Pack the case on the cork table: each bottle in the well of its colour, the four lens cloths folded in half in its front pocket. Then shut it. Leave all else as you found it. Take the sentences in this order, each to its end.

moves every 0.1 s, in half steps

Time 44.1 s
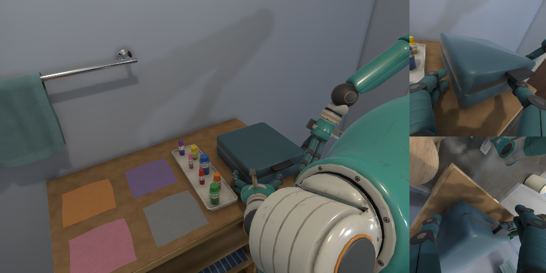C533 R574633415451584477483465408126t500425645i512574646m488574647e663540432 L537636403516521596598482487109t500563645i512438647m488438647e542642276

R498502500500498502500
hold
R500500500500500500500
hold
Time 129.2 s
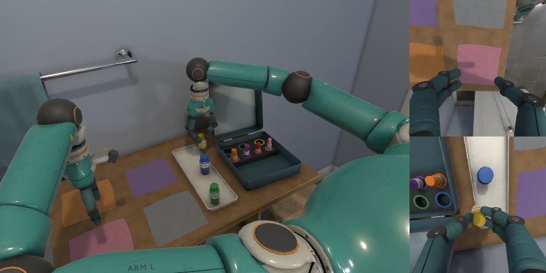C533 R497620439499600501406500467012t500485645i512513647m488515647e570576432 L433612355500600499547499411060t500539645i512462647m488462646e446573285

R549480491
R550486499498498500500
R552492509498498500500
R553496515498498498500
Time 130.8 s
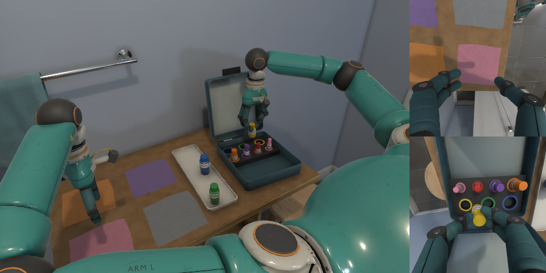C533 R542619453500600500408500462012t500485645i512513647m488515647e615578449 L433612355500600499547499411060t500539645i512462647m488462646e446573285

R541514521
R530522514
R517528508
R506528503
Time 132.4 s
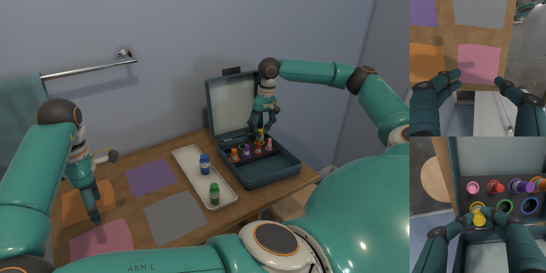C533 R550629456494600497408494462012t500485645i512513647m488515647e626582450 L433612355500600499547499411060t500539645i512462647m488462646e446573285

R500506500t500511496i500489495m500488495
R500506500
R500506500
R500508500
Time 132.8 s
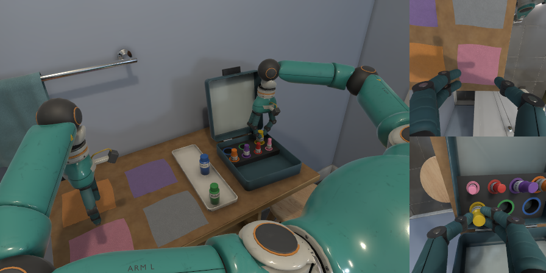C533 R550630456495600497408494462012t500485645i512513647m488515646e626583450 L433612355500600499547499411060t500539645i512462647m488462646e446573285

R500510500
R500510500
R500510500
R500510500
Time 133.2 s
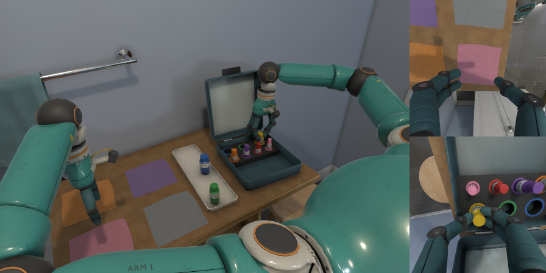C533 R550633456494600497408494462012t500485645i512513647m488515646e626584450 L433612355500600499547499411060t500539645i512462647m488462646e446573285

R500510500
R500508500
R500508500
R500506500
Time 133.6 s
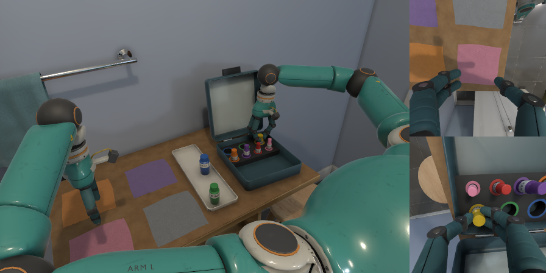C533 R550634456494600497408494462012t500485645i512513647m488515646e627584450 L433612355500600499547499411060t500539645i512462647m488462646e446573285

R500506500
R500500500
hold
hold
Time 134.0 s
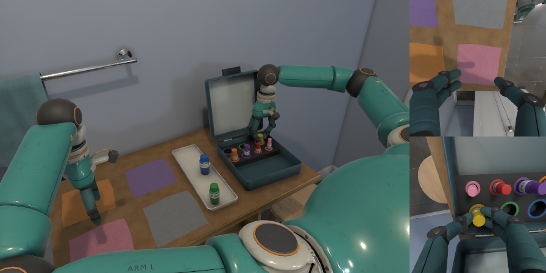C533 R550634456495600497408494462012t500485645i512512647m488515646e627585450 L433612355500600499547499411060t500539645i512462647m488462646e446573285

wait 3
Rt500507497i500493497m500493497
Rt500502499i500498499m500498499
Rt500499500i500501500m500501500
Rt500498500i500503500m500502500
Rt500497500i500504500m500503500
Rt500494500i500507500m500505500
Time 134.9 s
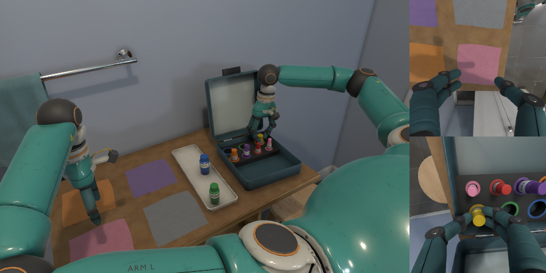C533 R550634456495600497408494462018t500482645i512516647m488518647e626585450 L433612355500600499547499411060t500539645i512462647m488462646e446573285

Rt500493500i500507500m500506500
Rt500496500m500504500
hold
hold
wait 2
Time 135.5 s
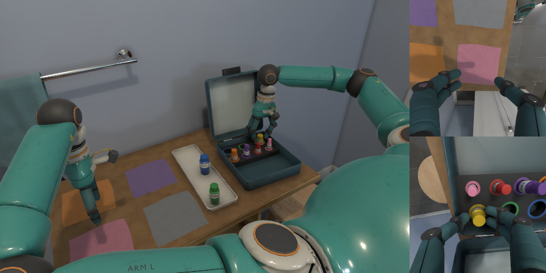C533 R550634456495600497408494462029t500476645i512522647m488523647e626585450 L433612355500600499547499411060t500539645i512462647m488462646e446573285

R500490500
R500476500
R500462500
R500454500t500496500i500504500m500504500
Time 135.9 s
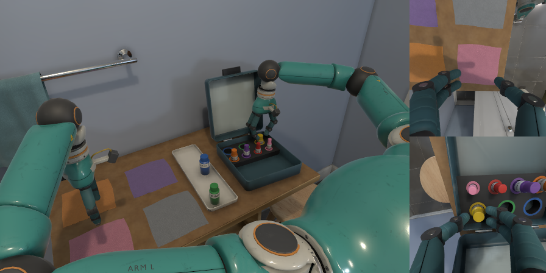C533 R550630456494600497408494462029t500476645i512522647m488523647e626583450 L433612355500600499547499411060t500539645i512462647m488462646e446573285

R495454495
R490460485500498500500
R482476472
R474488461502496500500
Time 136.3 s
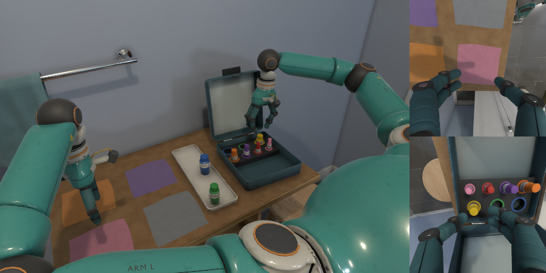C533 R547621453494600497408493461036t500473645i512526647m488526647e623580450 L433612355500600499547499411060t500539645i512462647m488462646e446573285

R470494456502496498500
R469496454500496498500
R469496452500496500500e467488496
R469496452500496500500
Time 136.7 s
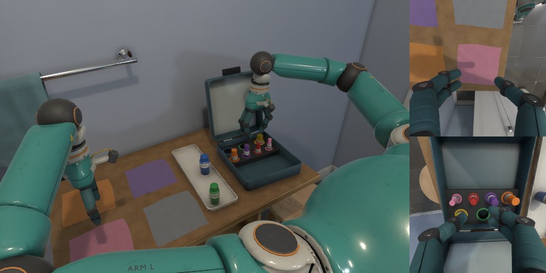C533 R541620443495600497409495458036t500473645i512526647m488526647e616578450 L433612355500600499547499411060t500539645i512462647m488462646e446573285

R471496453500496498500
R471496453500496498500
R469496454502496500500
R469496454
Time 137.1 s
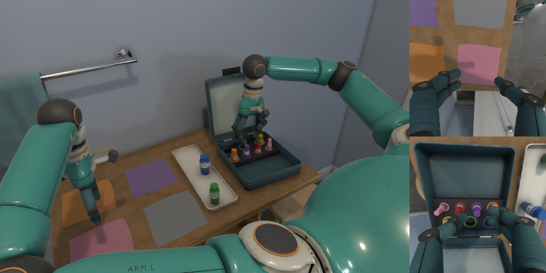C533 R534619433496600498411496455036t500473645i512526647m488526647e607577449 L433612355500600499547499411060t500539645i512462647m488462646e446574285

R469496454500496500500
R469496454500496498500
R469498454500496498500
R469502454500496500500
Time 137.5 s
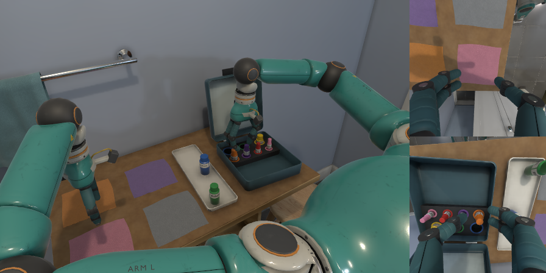C533 R527618423498600498412497453036t500473645i512526647m488526647e598576446 L433612355500600499547499411060t500539645i512462647m488462646e446574285

R469504454500496500500e460494485
R469504454e459492483
R469504454502496500500e461494483
R471506453
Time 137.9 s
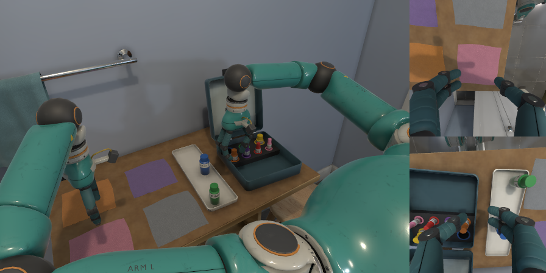C533 R520619413498600499413498450036t500473645i512526647m488526647e588575443 L433612355500600499547499411060t500539645i512462647m488462646e446573285

R471504453500496500500
R469504454500496498500
R469504454500496498500
R469506454500496500500
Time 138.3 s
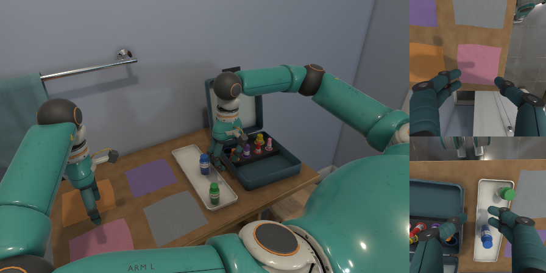C533 R513620402499600499415499448036t500473645i512526647m488526647e578575438 L433612355500600499547499411060t500539645i512462647m488462646e446573285

R470504456502496500500
R470504456
R472504457500498500500e466490470
R477504463500496500500e470494474
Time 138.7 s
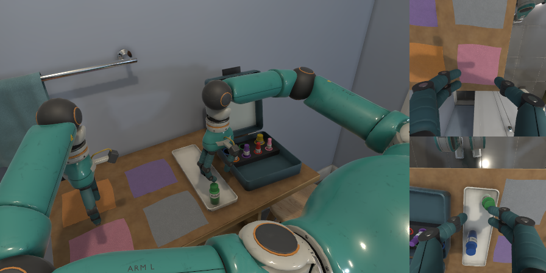C533 R507621393500600500416500446036t500473645i512526647m488526647e570574431 L433612355500600499547499411060t500539645i512462647m488462646e446573285

R482502472e477496479
R487502482e486502488
R495502491e493504495
Re498500498
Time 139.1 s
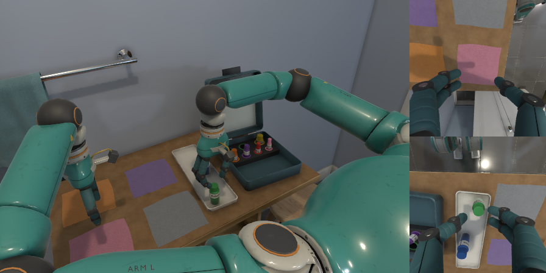C533 R504622388500600500417500445036t500473645i512526647m488526647e566574428 L433612355500600499547499411060t500539645i512462647m488462646e446573285

hold
hold
R500504500
R500508500
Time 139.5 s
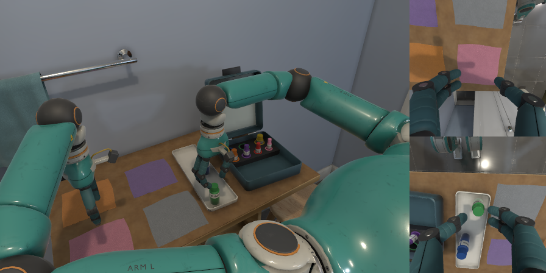C533 R504622388500600500417500445036t500473645i512526647m488526647e566574428 L433612355500600499547499411060t500539645i512462647m488462646e446573285

R500514500500498500500
R500518498
R500520498
R500520500
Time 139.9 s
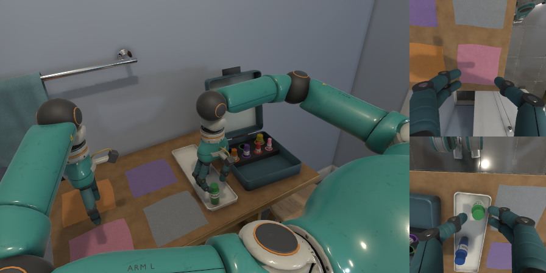C533 R504626388500600500417500444036t500473645i512526647m488526647e566576429 L433612355500600499547499411060t500539645i512462647m488462646e446573285

R500518500
R500516500
R500512500
R500508500
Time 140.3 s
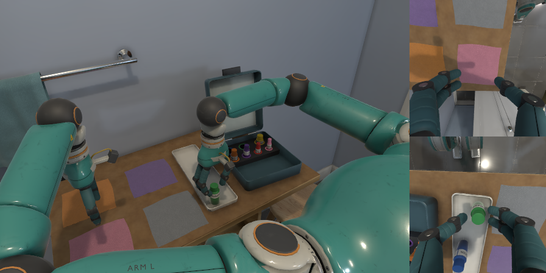C533 R504629388500600500417500444036t500473645i512526647m488526647e566578429 L433612355500600499547499412060t500539645i512462647m488462646e446573285

R500506500
hold
hold
hold
R502498500t500504500i500495500m500495500
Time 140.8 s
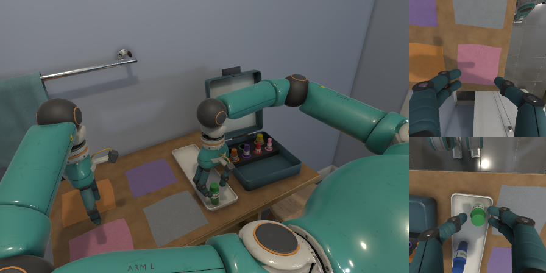C533 R504630388500600500417500444036t500473645i512526647m488526647e566579429 L433612355500600499547499412060t500539645i512462647m488462646e446573285

R504498499
Rt500504500i500495500m500495500
Rt500504501i500494500m500495500
Rt500504501i500495500m500495500
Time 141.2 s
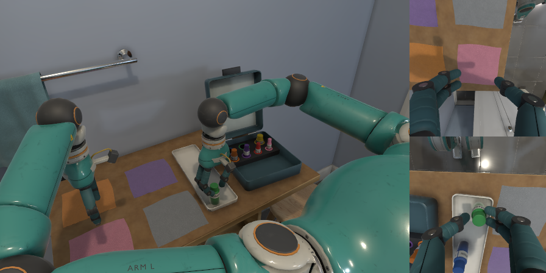C533 R504630388500600500417500444024t500478646i512519647m488520647e566579429 L433612355500600499547499411060t500539645i512462647m488462646e446573285

Rt500505500i500494500m500495500
Rt500506500i500494500m500495500
Rt500506500i500494500m500495500
Rt500500499i500494500m500500499
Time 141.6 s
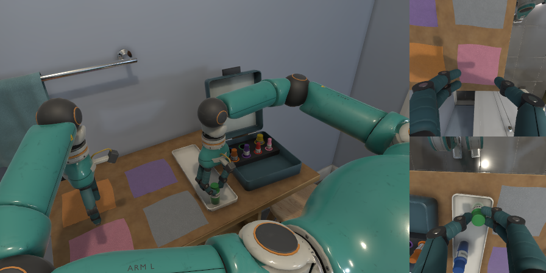C533 R504630388500600500417500444016t500482646i512513647m488517647e566579429 L433612355500600499547499411060t500539645i512462647m488462646e446573285

Rt500502499i500499499m500498499
Rt500508497i500496498m500494498
Rt500512496i500494497m500491497
Rt500512496i500493497
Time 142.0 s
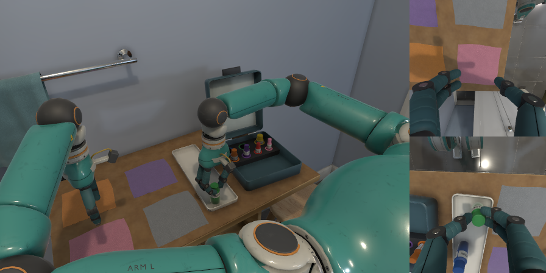C533 R504630388500600500417500444014t500483646i512513647m488517647e566579429 L433612355500600499547499411060t500539645i512462647m488462646e446573285

Rm500491497
hold
R500490502m500490497
R500478502
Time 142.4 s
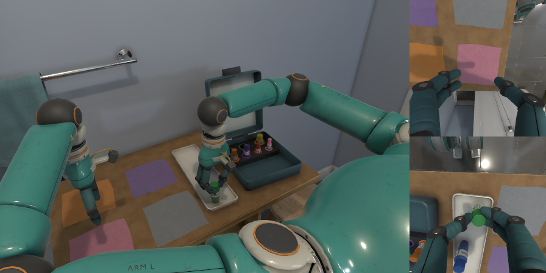C533 R504628388500600500417500444014t500483646i512512646m488517647e566578429 L433612355500600499547499411060t500539645i512462647m488462646e446573285

R500464502
R503456506
R508458517500502500500
R514466530500504498500i500493498
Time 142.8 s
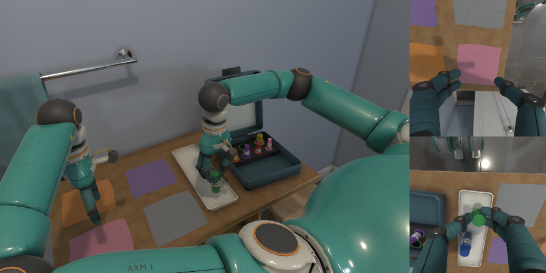C533 R506620391500600500417500445014t500484646i512512646m488517647e567574430 L433612355500600499547499411060t500539645i512462647m488462646e446573285

R518470540500504500500t500511496
R520474544500504500500i500492497m500489496e533480520
R520476546500504500500e533484520
R521476548500506500500
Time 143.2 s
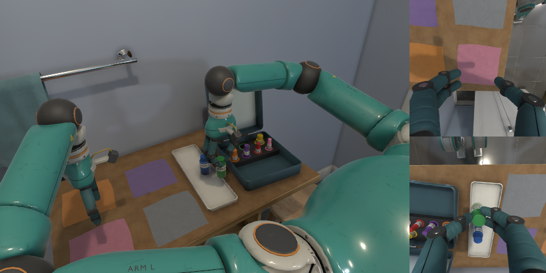C533 R510614400500600500415500447014t500484646i512512646m488517647e574571434 L433612355500600499547499411060t500539645i512462647m488462646e446573285

R521478548
R523482547500504498500
R523488547500504500500
R521494550500504500500
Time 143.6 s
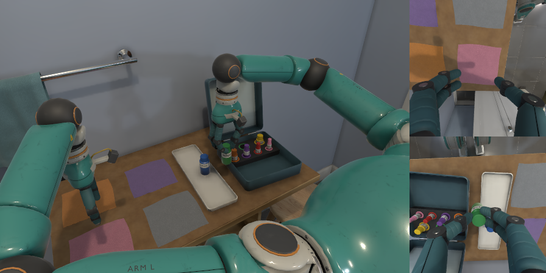C533 R515611411500600500413500450014t500484646i512512646m488517647e581570438 L433612355500600499547499411060t500539645i512462647m488462646e446573285

R523496551
R523498551502502500500
R523500551502502500500e534498515
R523500551500504500500e538488513
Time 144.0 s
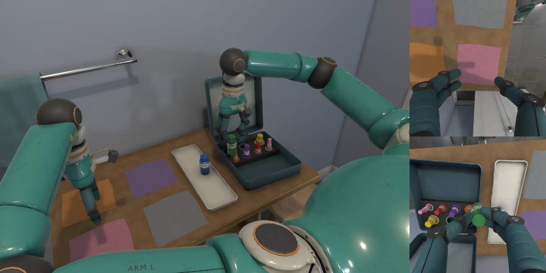C533 R520610422500600500412500452014t500484646i512512646m488517647e589571442 L433612355500600499547499412060t500539645i512462647m488462646e446573285

R521498552e538480509
R523498549500502500500e534492509
R523500551e530500510
R523500551500502500500
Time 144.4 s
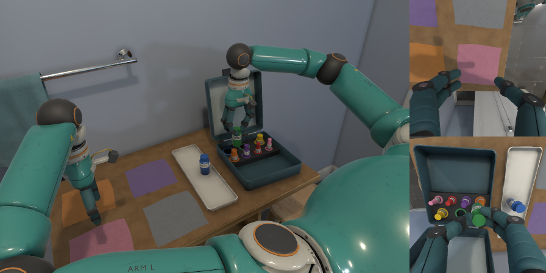C533 R526610433500600500412500453014t500484646i512512646m488517647e597569444 L433612355500600499547499411060t500539645i512462647m488462646e446574285

R523498551500504500500
R523500551
R521508548502504500500
R520516542502506500500
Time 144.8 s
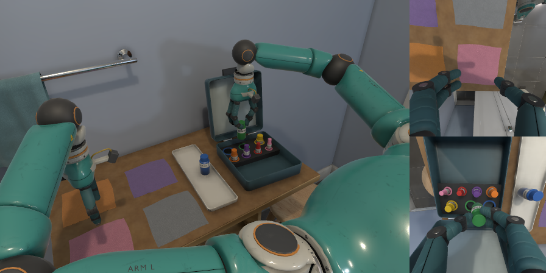C533 R531611444500600500410500456014t500484646i512512646m488517647e603571446 L433612355500600499547499411060t500539645i512462647m488462646e446573285

R517528536500508500500
R514538530500510500500
R511542519
R505540509500504500500
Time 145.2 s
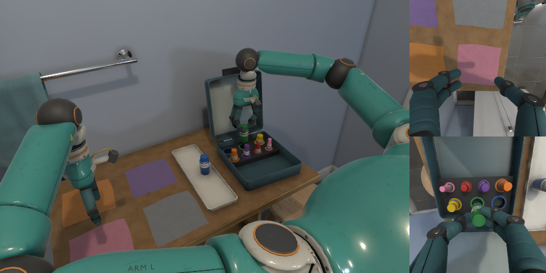C533 R534619450500600500408500461014t500484646i512512646m488517647e607575448 L433612355500600499547499411060t500539645i512462647m488462646e446573285

R503532504e505510503
R500524500e506502501
R500512500e500500500
hold
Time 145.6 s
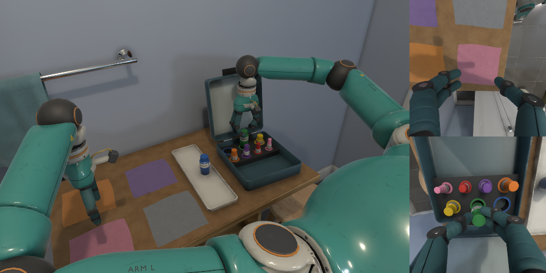C533 R534624450500600500408500462014t500484646i512512646m488517647e608576448 L433612355500600499547499411060t500539645i512462647m488462646e446574285

hold
hold
hold
R502502498498500502500
R502502500494500503500
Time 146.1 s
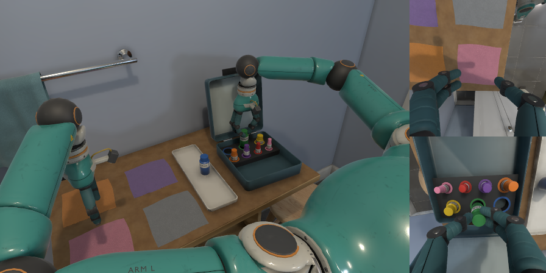C533 R534624450499600500408499462014t500484646i512512646m488517647e608576448 L433612355500600499547499411060t500539645i512462647m488462646e446574285

R504502499492500503500
R502504500494500503500
hold
R500500500
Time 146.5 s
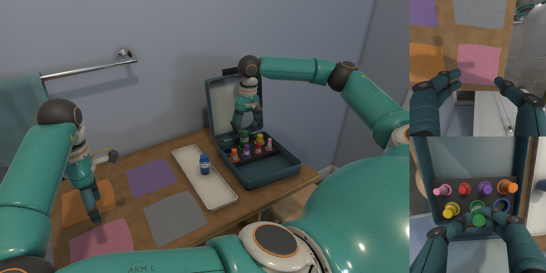C533 R534624450497600496408496462014t500484646i512512646m488517647e609578449 L433612355500600499547499411060t500539645i512462647m488462646e446574285

R500500500
R500502500
R500506500
R500506500
R500508500
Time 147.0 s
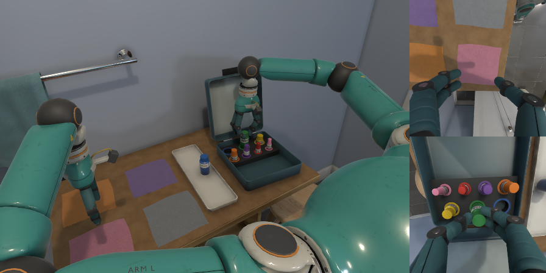C533 R534625450497600496408496462014t500484646i512512646m488517647e609578449 L433612355500600499547499411060t500539645i512462647m488462646e446574285

R500508500
R500510500
R500510500
R502510500
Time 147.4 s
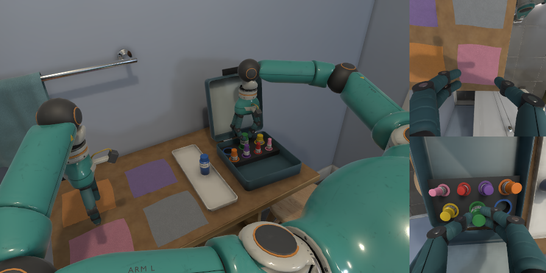C533 R534628450498600496408496462014t500484646i512512646m488517647e610579449 L433612355500600499547499411060t500539645i512462647m488462646e446574285

R500510500
R500508502
R500508500
R500506500
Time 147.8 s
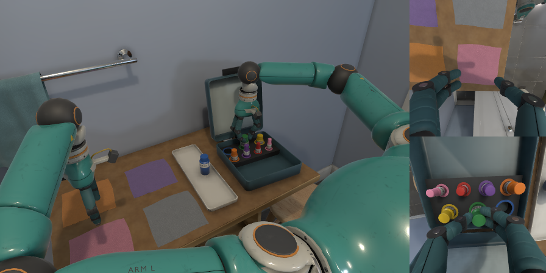C533 R534630450498600496408496462014t500484646i512512646m488517647e610580449 L433612355500600499547499411060t500539645i512462647m488462646e446574285

R500506500
R500506500
R500506500
R500500500t500513495i500492497m500488496
hold
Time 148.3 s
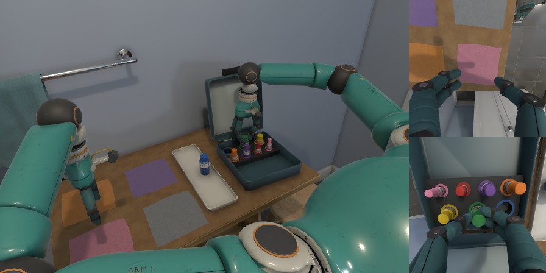C533 R534630450497600496408496462013t500484646i512512646m488517647e610580449 L433612355500600499547499411060t500539645i512462647m488462646e446574285

hold
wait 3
Rt500506498i500496499m500494498
Rt500501500i500499500m500499500
Rt500498500i500502500m500501500
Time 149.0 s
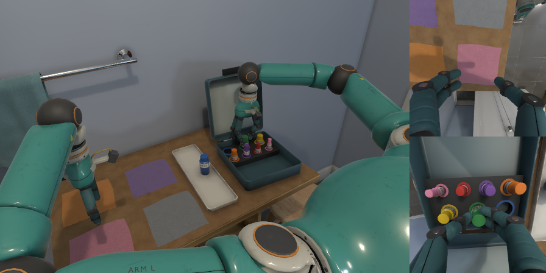C533 R534630450497600496408496462015t500483646i512512647m488518647e610580449 L433612355500600499547499411060t500539645i512462647m488462646e446574285

Rt500497500i500503500m500503500
Rt500497500i500504500m500504500
Rt500493500i500511500m500507500
Rt500495500i500509500m500504500
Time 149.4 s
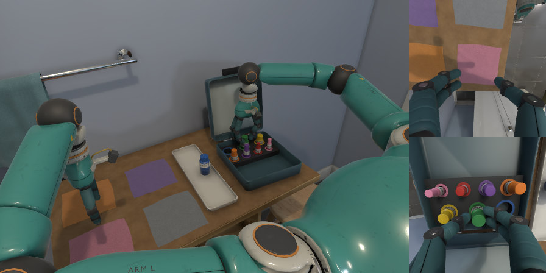C533 R534630450498600496408496462027t500477646i512519647m488523647e610580449 L433612355500600499547499411060t500539645i512462647m488462646e446574285

hold
hold
hold
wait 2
R500488500
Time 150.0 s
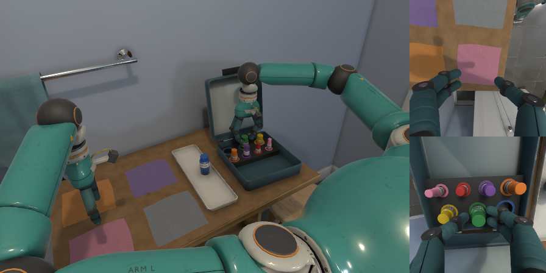C533 R534630450498600496408496462031t500475646i512523647m488524647e610580449 L433612355500600499547499411060t500539645i512462647m488462646e446574285

R500476500
R498464498
R491460493t500497500i500503500m500503500
R477468483t500496500i500504500m500504500
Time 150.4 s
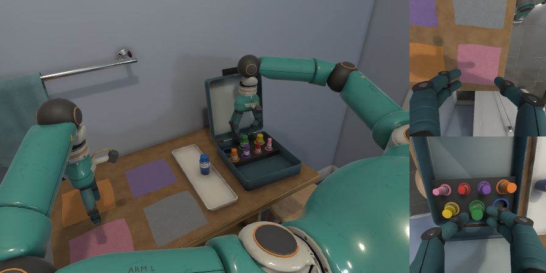C533 R533623449497600496408496462032t500475646i512524647m488524647e608578449 L433612355500600499547499411060t500539645i512462647m488462646e446574285

R466480472502498500500i500504500
R457488466
R455492464502498500500
R453492466502498500500e451490485
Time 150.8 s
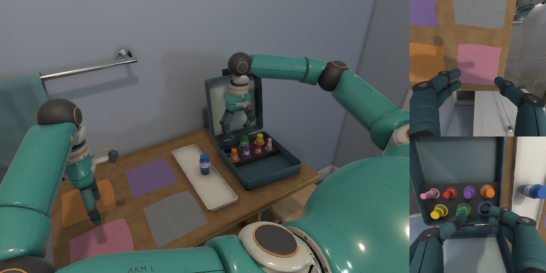C533 R525620442498600497408497461039t500471646i512528647m488528647e599576447 L433612355500600499547499411060t500539645i512462647m488462646e446574285

R453494464502498498500e453484480
R455496464502498498500e453492480
R455498464502498500500e453498480
R455502464502498500500e453498478
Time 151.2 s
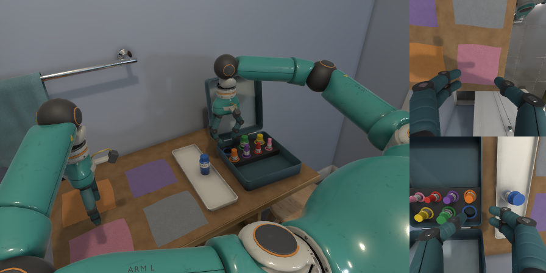C533 R514619435499600498409498459039t500471646i512528647m488528647e588574442 L433612355500600499547499411060t500539645i512462647m488462646e446574285

R455506464502498500500e452498476
R453506464502498500500
R455506466502498500500
R459506467
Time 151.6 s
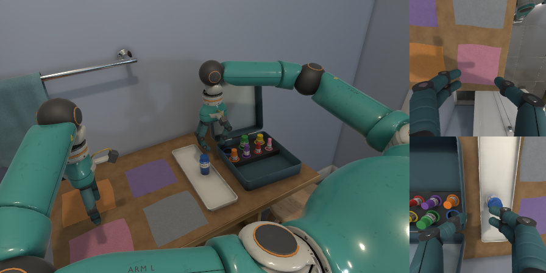C533 R504620427500600499409500458039t500471646i512528647m488528647e577574437 L433612355500600499547499411060t500539645i512462647m488462646e446574285

R464506471502498500500
R473504478
R480502485
hold
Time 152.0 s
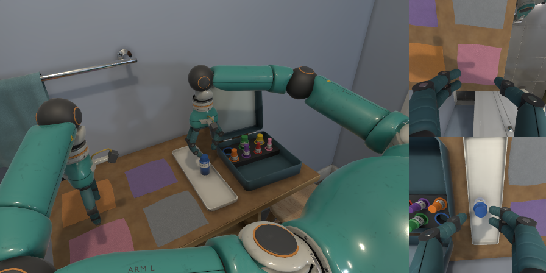C533 R498621422500600500410500457039t500471646i512528647m488528647e571574432 L433612355500600499547499411060t500539645i512462647m488462646e446574285

R498500498
hold
hold
R500504500
R500510500
